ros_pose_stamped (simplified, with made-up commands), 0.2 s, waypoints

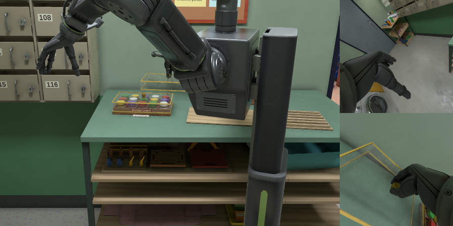R 475 -722 115, 0 0 -100, 18 -98 0, 8, tips 12 28 105, 20 49 106, 5 50 106, -8 35 48, -18 35 43. L 462 235 349, 0 0 -100, -100 0 0, 81, tips 13 10 103, 18 -89 104, 3 -90 105, -11 -90 102, -24 -88 86. Base. Camera -138 1068 581, 30 -89 -34, -95 -32 1
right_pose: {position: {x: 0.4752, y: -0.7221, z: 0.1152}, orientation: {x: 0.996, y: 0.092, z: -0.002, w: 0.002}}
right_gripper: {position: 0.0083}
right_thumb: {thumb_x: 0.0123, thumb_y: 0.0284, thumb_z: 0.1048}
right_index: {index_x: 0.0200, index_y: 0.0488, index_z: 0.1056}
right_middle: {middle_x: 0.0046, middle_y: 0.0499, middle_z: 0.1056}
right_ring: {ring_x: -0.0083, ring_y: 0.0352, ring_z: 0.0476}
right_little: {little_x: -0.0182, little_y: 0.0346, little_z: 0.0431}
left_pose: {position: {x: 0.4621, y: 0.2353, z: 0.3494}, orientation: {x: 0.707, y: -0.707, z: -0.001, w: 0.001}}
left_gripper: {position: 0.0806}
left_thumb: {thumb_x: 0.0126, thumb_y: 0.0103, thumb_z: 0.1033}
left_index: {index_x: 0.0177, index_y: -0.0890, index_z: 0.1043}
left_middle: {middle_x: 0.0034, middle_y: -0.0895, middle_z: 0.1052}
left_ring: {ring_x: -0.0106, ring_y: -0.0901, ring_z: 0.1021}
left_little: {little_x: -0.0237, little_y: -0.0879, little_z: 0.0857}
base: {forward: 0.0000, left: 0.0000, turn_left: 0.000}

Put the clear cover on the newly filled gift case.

right_pose: {position: {x: 0.3768, y: -0.7407, z: 0.1455}, orientation: {x: 0.996, y: 0.092, z: 0.002, w: 0.000}}
right_gripper: {position: 0.0000}
right_thumb: {thumb_x: 0.0142, thumb_y: 0.0409, thumb_z: 0.1012}
right_index: {index_x: 0.0185, index_y: 0.0413, index_z: 0.1031}
right_middle: {middle_x: 0.0046, middle_y: 0.0439, middle_z: 0.1030}
right_ring: {ring_x: -0.0079, ring_y: 0.0349, ring_z: 0.0479}
right_little: {little_x: -0.0178, little_y: 0.0341, little_z: 0.0434}
left_pose: {position: {x: 0.4627, y: 0.2351, z: 0.3491}, orientation: {x: 0.707, y: -0.707, z: 0.000, w: 0.000}}
base: {forward: 0.0007, left: 0.0002, turn_left: 0.000}
